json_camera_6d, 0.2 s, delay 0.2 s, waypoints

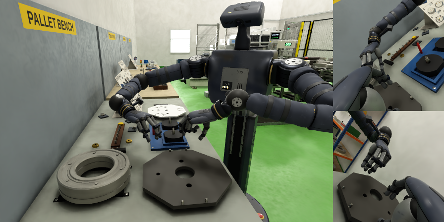R -55 104 780, 42 91 -4, 62 -32 -71, 49, tips 15 15 124, 24 79 125, 6 79 125, -10 40 66, -22 39 59. L 101 91 774, -21 85 48, 94 31 -14, 51, tips 15 -13 125, 24 -79 126, 7 -79 125, -10 -40 66, -21 -39 59. Base. Camera 463, 0 -95 -32
{"right": {"position": [-0.055, 0.104, 0.780], "rotation": [0.660, -0.277, 0.699, 0.622, -0.320, -0.714], "gripper": 0.049, "thumb": [0.015, 0.015, 0.124], "index": [0.024, 0.079, 0.125], "middle": [0.006, 0.079, 0.125], "ring": [-0.010, 0.040, 0.066], "little": [-0.022, 0.039, 0.059]}, "left": {"position": [0.101, 0.091, 0.774], "rotation": [0.270, -0.424, 0.865, 0.941, 0.309, -0.142], "gripper": 0.051, "thumb": [0.015, -0.013, 0.125], "index": [0.024, -0.079, 0.126], "middle": [0.007, -0.079, 0.125], "ring": [-0.010, -0.040, 0.066], "little": [-0.021, -0.039, 0.059]}, "base": [0.000, 0.000, 0.000]}

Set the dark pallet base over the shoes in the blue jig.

{"right": {"position": [-0.047, 0.126, 0.770], "rotation": [0.633, -0.260, 0.729, 0.633, -0.369, -0.681], "gripper": 0.049, "thumb": [0.015, 0.014, 0.124], "index": [0.024, 0.078, 0.126], "middle": [0.007, 0.078, 0.125], "ring": [-0.010, 0.040, 0.066], "little": [-0.021, 0.039, 0.059]}, "left": {"position": [0.120, 0.109, 0.726], "rotation": [0.388, -0.408, 0.827, 0.879, 0.435, -0.198], "gripper": 0.047, "thumb": [0.015, -0.015, 0.125], "index": [0.024, -0.079, 0.125], "middle": [0.005, -0.079, 0.125], "ring": [-0.009, -0.040, 0.066], "little": [-0.022, -0.039, 0.058]}, "base": [0.000, 0.000, 0.000]}
